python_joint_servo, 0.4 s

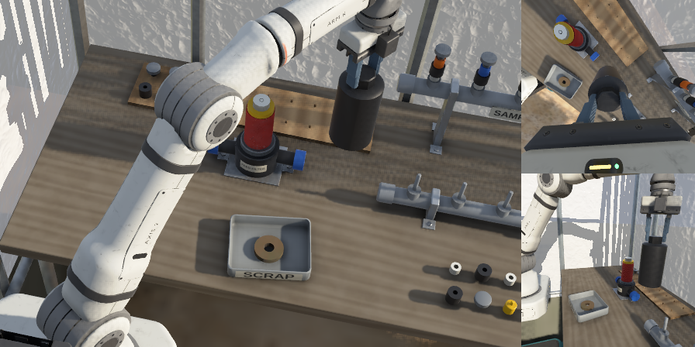R joints 36 30 59 -1 92 -88, 544 -353 296, -1 -1 -100, 79 -61 0, 40. Torso joints 371. Camera -530 -320 1354, 61 7 -79, 19 -98 6
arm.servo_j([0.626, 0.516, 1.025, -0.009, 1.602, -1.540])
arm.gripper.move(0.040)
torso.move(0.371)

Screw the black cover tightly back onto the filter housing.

arm.servo_j([0.570, 0.487, 0.900, -0.012, 1.760, -2.183])
arm.gripper.move(0.001)
